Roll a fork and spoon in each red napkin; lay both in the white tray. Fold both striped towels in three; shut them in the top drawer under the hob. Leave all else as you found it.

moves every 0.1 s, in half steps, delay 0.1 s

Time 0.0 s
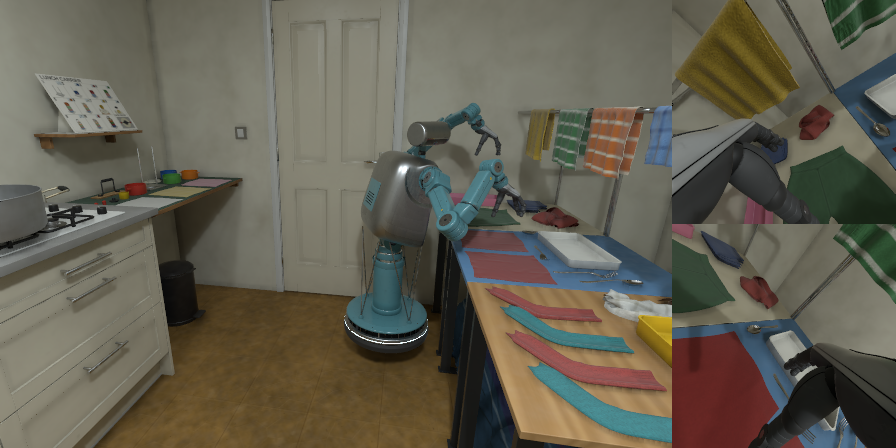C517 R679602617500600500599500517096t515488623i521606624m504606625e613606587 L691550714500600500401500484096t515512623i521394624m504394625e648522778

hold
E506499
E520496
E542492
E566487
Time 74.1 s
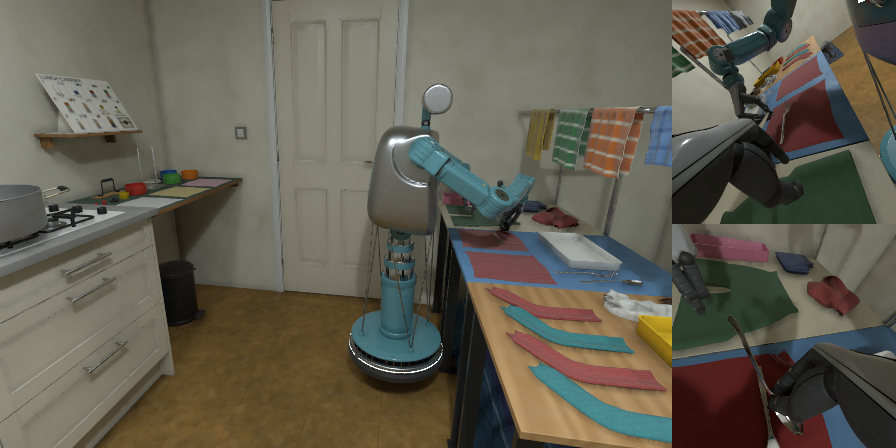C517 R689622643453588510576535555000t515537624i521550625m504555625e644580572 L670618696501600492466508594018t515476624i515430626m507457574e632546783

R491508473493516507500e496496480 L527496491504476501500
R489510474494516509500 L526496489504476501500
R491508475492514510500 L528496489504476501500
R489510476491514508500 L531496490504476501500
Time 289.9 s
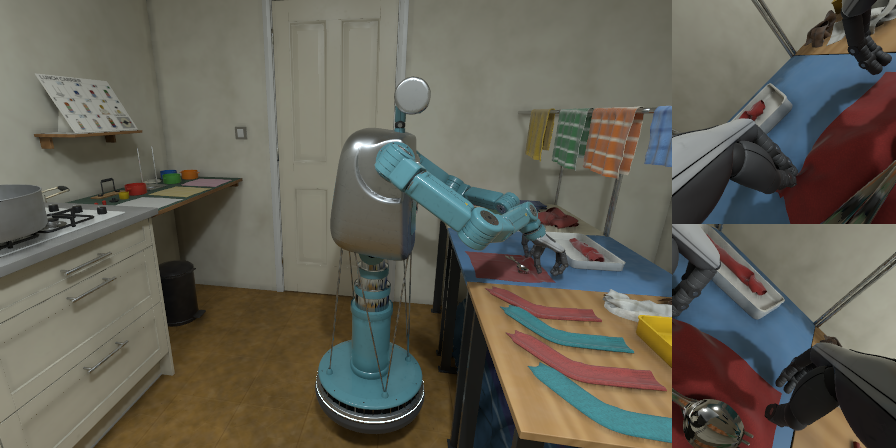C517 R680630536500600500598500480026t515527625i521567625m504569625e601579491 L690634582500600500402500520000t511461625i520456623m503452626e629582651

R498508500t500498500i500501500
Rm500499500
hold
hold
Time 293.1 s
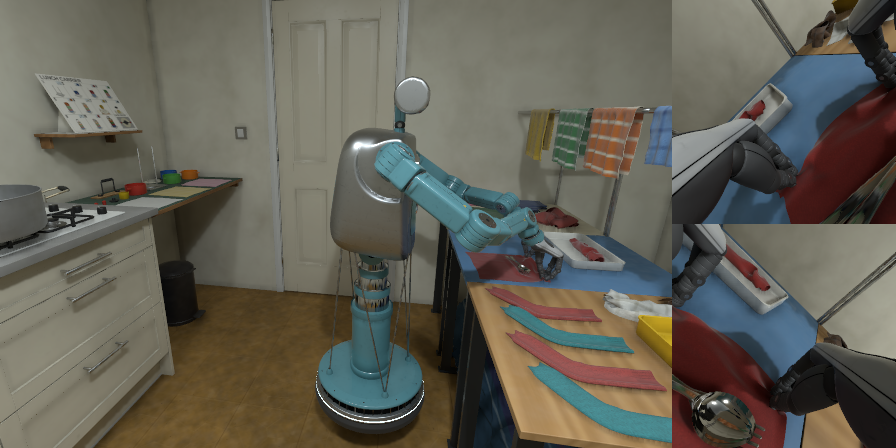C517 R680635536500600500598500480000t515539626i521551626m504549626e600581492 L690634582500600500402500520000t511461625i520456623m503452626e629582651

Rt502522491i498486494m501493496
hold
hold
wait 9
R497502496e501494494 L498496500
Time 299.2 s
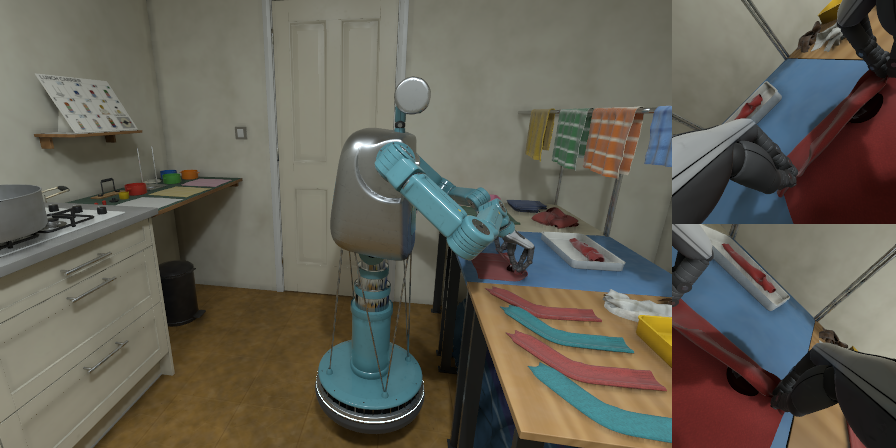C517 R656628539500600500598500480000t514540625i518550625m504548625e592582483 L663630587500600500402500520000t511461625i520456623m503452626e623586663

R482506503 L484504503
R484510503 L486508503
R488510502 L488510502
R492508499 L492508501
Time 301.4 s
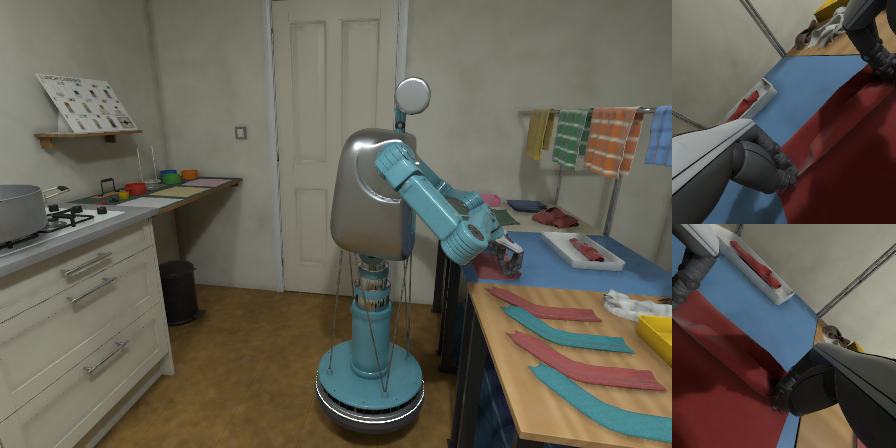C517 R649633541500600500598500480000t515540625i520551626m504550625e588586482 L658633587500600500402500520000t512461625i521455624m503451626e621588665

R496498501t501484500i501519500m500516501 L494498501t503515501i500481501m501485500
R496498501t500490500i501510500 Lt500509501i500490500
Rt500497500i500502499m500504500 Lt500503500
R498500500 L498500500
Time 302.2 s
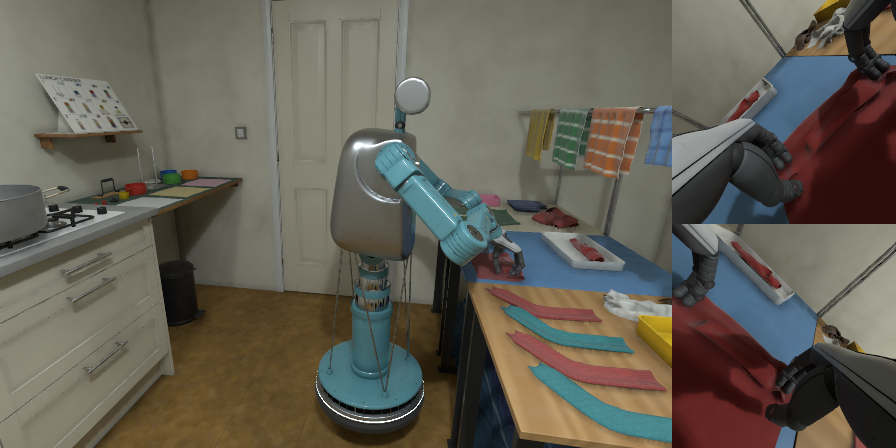C517 R648632541500600500598500480027t515526624i521568625m504568625e587586482 L656633588500600500402500520027t515474624i521432625m505432625e620588666

R492482501e505490493 L492482501
R482476503 L482476503
R472478505 L473476507
R465486507 L463482509
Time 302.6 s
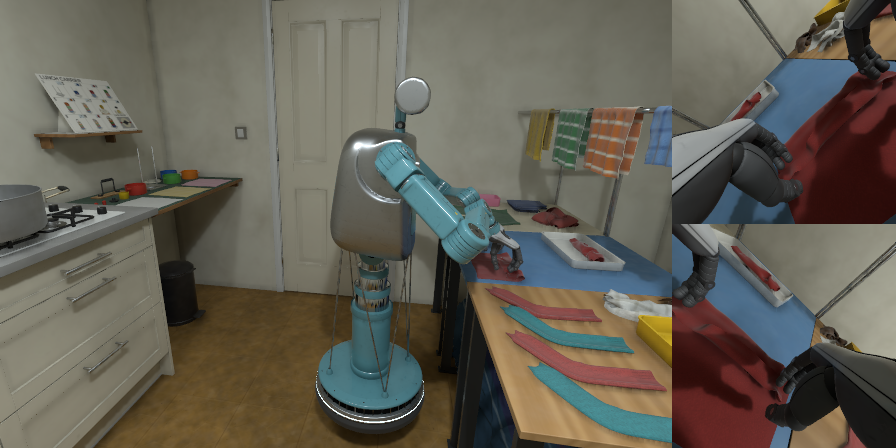C517 R645629542500600500598500480027t515526624i521568625m504568625e588585481 L654629588500600500402500520027t515474624i521432625m505432625e620588666

R461496507 L457492512
R459504508500502500500 L457502510500496500500
R459508508500504500500 L459506510500494500500e488508502
R467512506500504500500 L467510506500494502500
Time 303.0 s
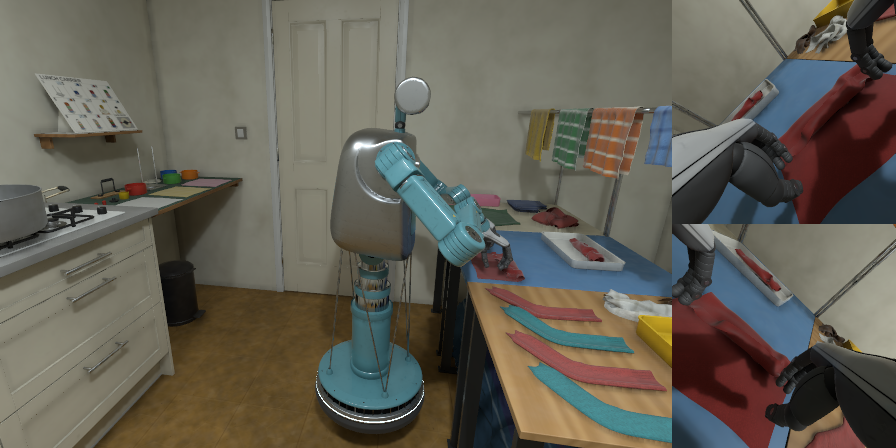C517 R637628543500600500598500479027t515526624i521568625m504568625e585586480 L645628591500600499402501518027t515474624i521432625m505432625e618589668

R478512504500504500500 L478512504500494500500
R490508502 L490510502
R498502500500502502500 L498504498500498500500
R500500500
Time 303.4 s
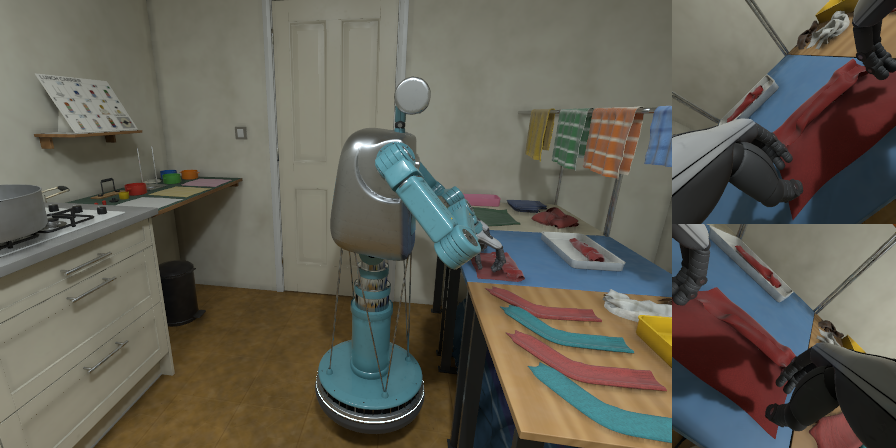C517 R633630544501600500597499477027t515526624i521568625m504568625e583588480 L641630591501600500401501515027t515474624i521432625m505432625e616591669

R500500500500500500500 L500500500
hold
hold
R500508500 L500506500
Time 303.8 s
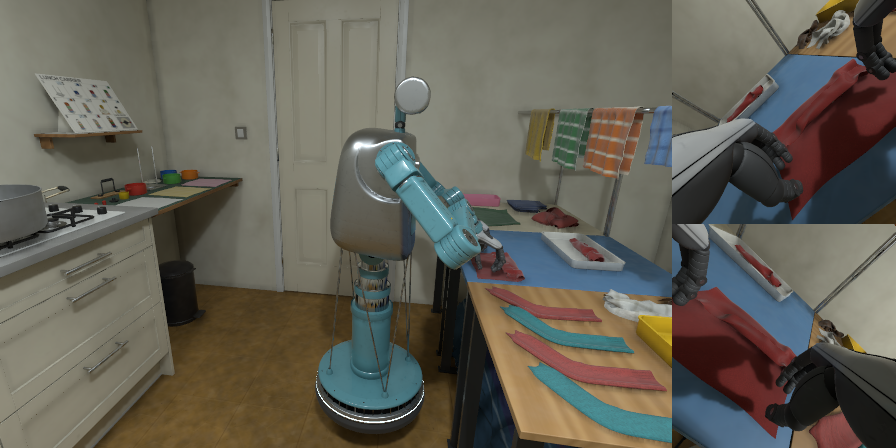C517 R633630544500600500597500477027t515526624i521568625m504568625e583588481 L641630591500600500401500514027t515474624i521432625m505432625e616591668

R500514500 L500514500
R500516500 L498518500
R500516500 L498516500
R500516500 L498514500
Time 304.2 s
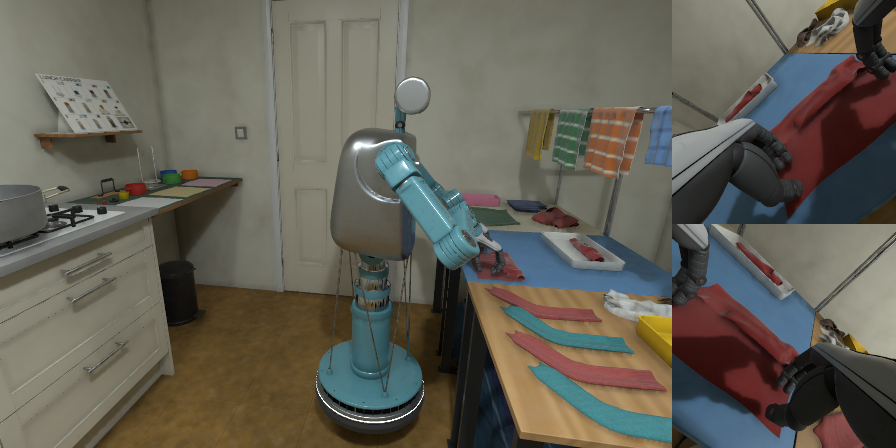C517 R633632544500600500597500477027t515526624i521568625m504568625e582589481 L641632591500600500401501514027t515474624i521432625m505432625e615592669

R500514500 L500514500
R500510500 L500512500
R500508500 L500508500
L500506500
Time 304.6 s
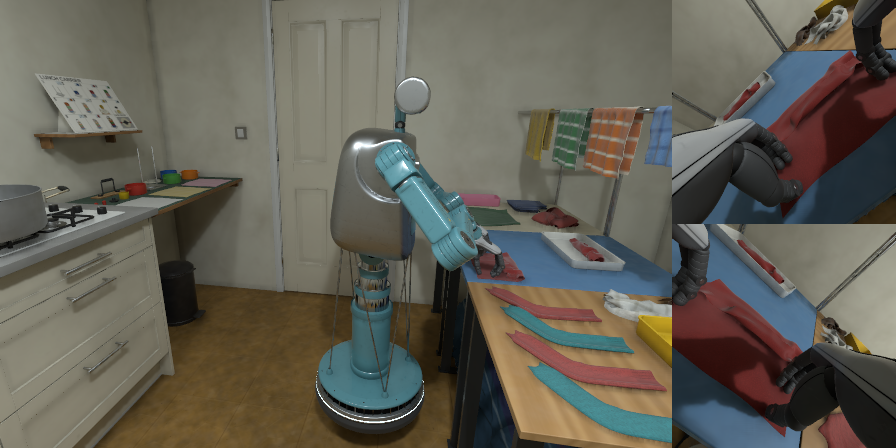C517 R633635544500600500597500477027t515526624i521568625m504568625e581590481 L641635591500600499401501514027t515474624i521432625m505432625e614592669

L500506500
Rt501500500
Rm500499500
hold
Li500501500
Lt500501500
Rt501505500i500496500m500495500 Lt500495500i500505500m500504500
Li500505500
Ri500496500m500495500 Li500505500m500505500
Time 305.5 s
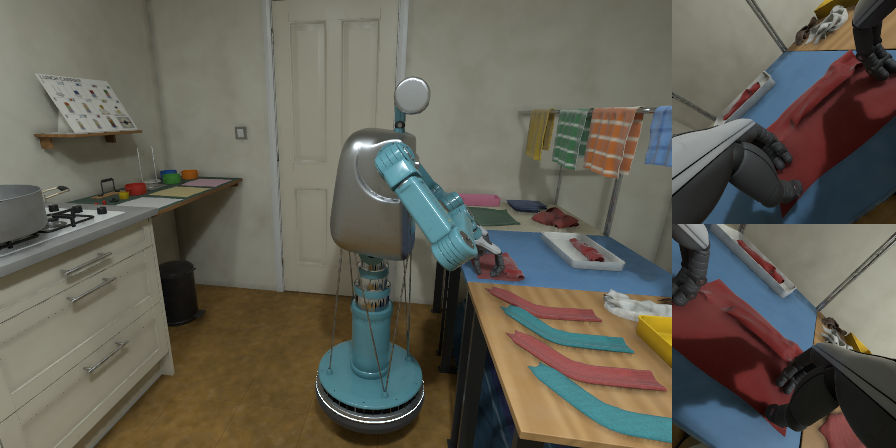C517 R632635544500600500597500477026t515526624i521567625m504567625e581590481 L641635591500600499401500514026t515474624i521433625m505433625e614593669

Rt500505500i500496500m500495500 Lt500495500i500506500m500505500
Ri500496500m500495500 Lt500496500i500506500m500505500
Rt500504500i500496500m500495500 Lt500495500i500506500m500505500
Rt500505500i500496500m500495500 Lt500495500i500506500m500505500
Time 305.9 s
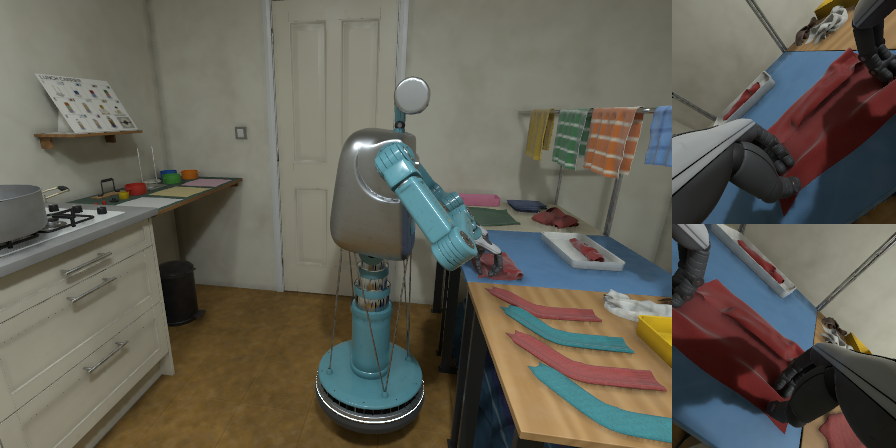C517 R632635544500600500597500477015t515531625i521562625m504560625e581590481 L641634591500600499401501514014t515469624i521440626m505439625e614593669

Rt500505500i500496500m500495500 Lt500495500i500506500m500505500
Rt500506500i500496500m500495500 Lt500495500i500507500m500505500
Rt500506500i500495500m500494500 Lt500495500i500507499m500505500
Rt500506500i500495500m500494500 Lt500495500i500507498m500505500
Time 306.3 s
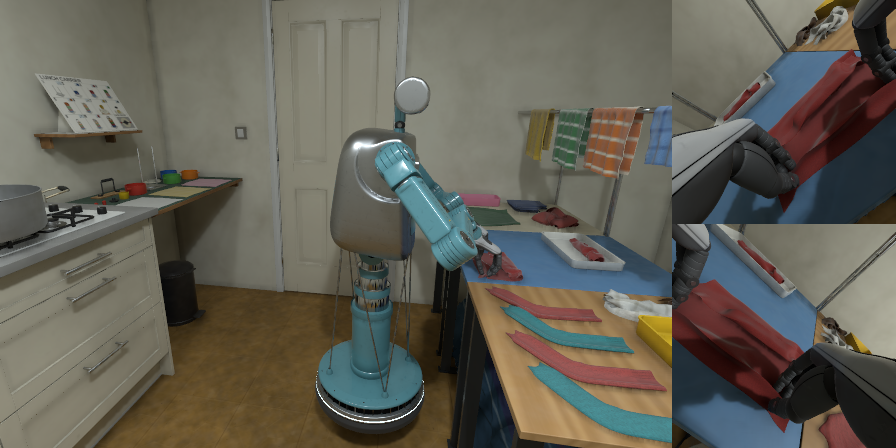C517 R632635544500600500597500477006t515535625i521557625m504554626e581590481 L641634591501600499401501514003t515464625i521446626m505445625e614593669

Rt500507499i500495500m500494499 L498508502502500502500t500494500m500505500
Rt500508500i500495500 L500508502t500499499i499503499m500505500
Rt500506499i500494499 Lt500493498i499505498m500501499
Rt500504499m500498500 Lt501486495i498510496m500503497
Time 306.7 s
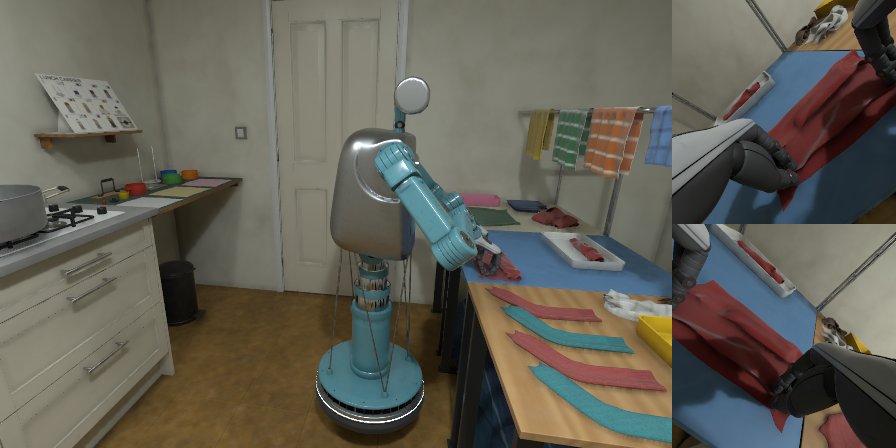C517 R632635544500600500597500477000t515538626i521553626m504549626e581590481 L641634591500600500401500514000t515462626i522448626m505450626e614592669

Rt501512496i499492497m501495498 Lt502479493i498514495m500504497
Rt502519493i498489496m501493497 Lt502477492i498516494m500506497
Rt502525490i498486494m501491495 Lt502478492m500505498
hold
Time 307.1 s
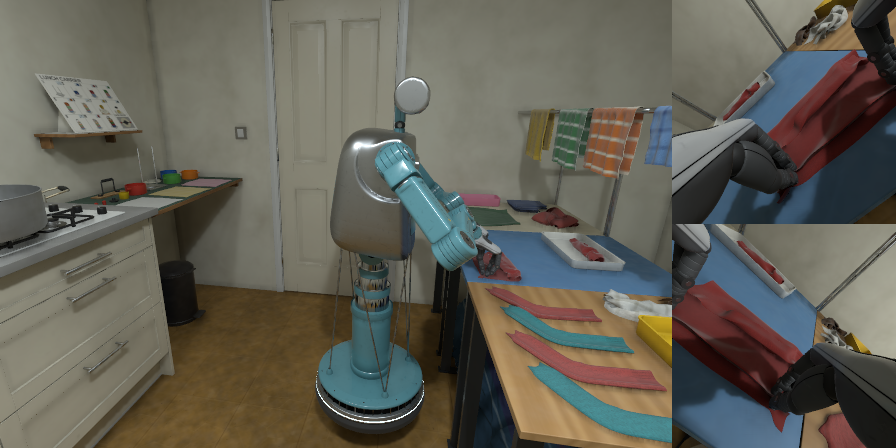C517 R633635544500600500597500477000t515538626i521552626m504549626e581590481 L641634591500600500401500514000t515461625i520449626m504451624e614593668

hold
Rm501492496
hold
hold
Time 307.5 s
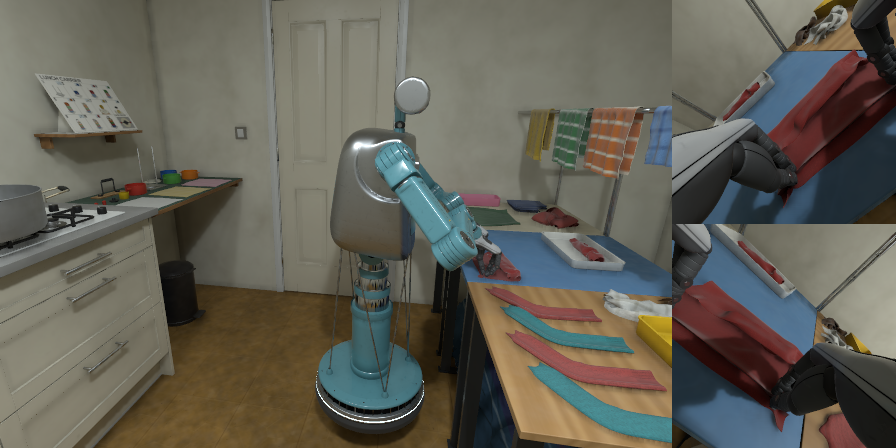C517 R633635544500600500597500477000t514539626i520552626m504548626e581590481 L641634591500600499401500514000t513461625i519450625m504452625e614593668

hold
hold
hold
hold
hold
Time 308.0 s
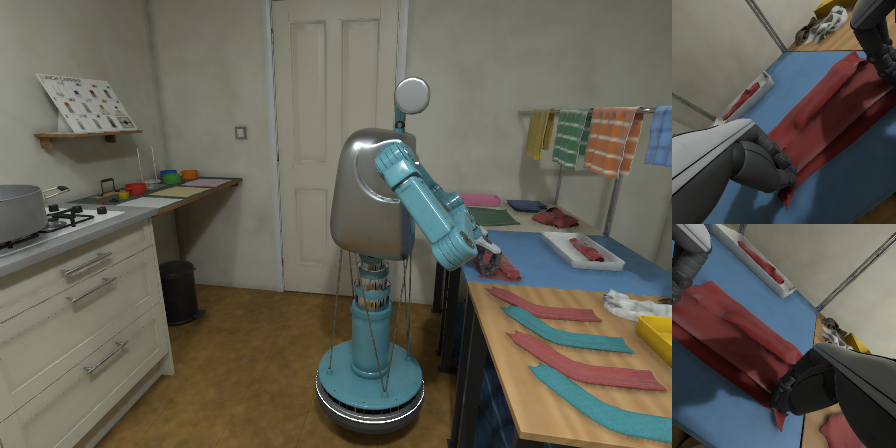C517 R633635544500600500597500477000t515539626i520551626m504549626e581590481 L641634591500600499401500515000t512461625i519451625m504451625e614593668

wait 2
R502502498e506494497 L501502504
R504496497 L503496504
R506488497 L504488501
R506480497 L506480501m501505497
R508474497 L508474501t505479492
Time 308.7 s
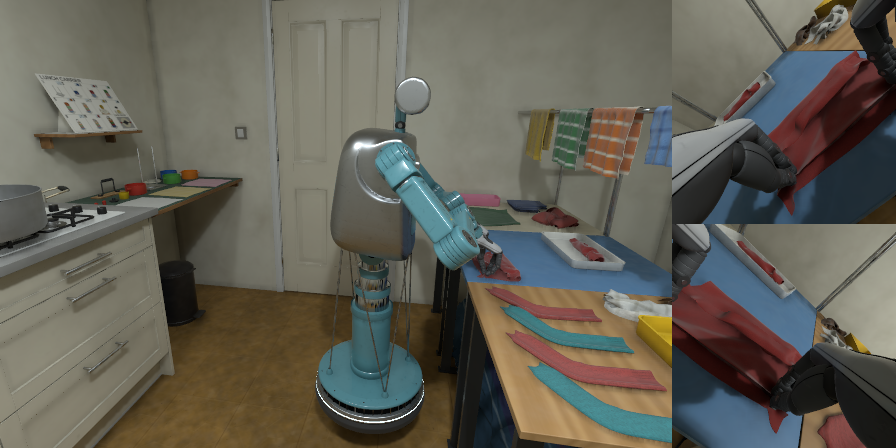C517 R633634544500600500597500477000t514539626i520551626m505549626e583589481 L641633591500600500401500514000t512460625i519453624m504451625e615592668

R510472498 L510472500
R512472498 L514472497m500506497e516486497
R513474496 L514472497e518484497
R515474495 L516474497
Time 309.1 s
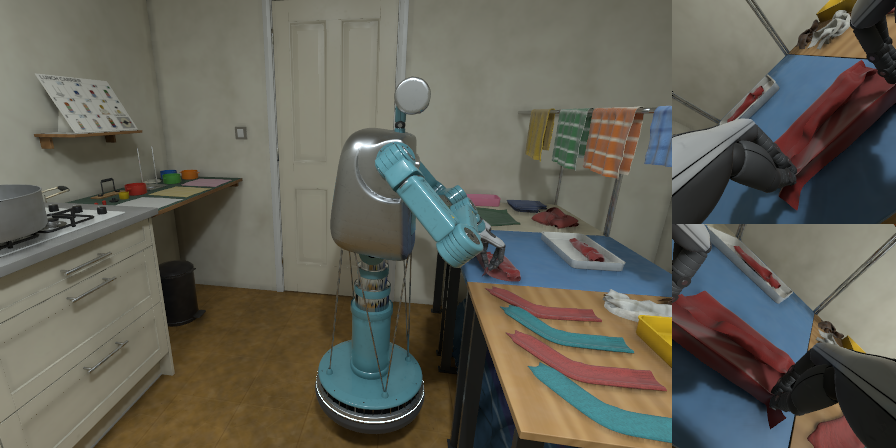C517 R635628544500600500597500477000t514539626i520551626m505549626e585587481 L643628591500600500401500515000t512460625i519453624m505451625e617590667

R518476497 L518476499
R520476496 L520476498
R519478494 L522478496
R521480494 L524480496
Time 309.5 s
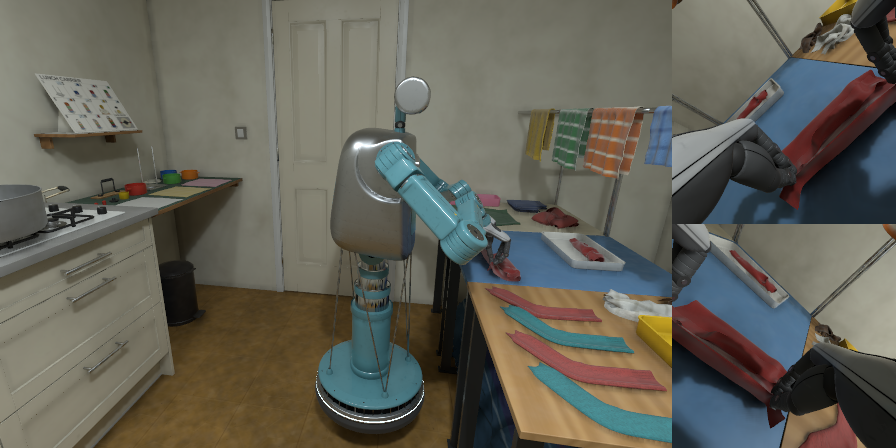C517 R639623543500600500597500477000t514539626i520551626m505549626e587585481 L647622590500600500401500514000t512460625i519453624m504451625e620588666

R523482494 L524482498
R526484495 L526484497
R528486495 L528486495
R526488495 L526488495
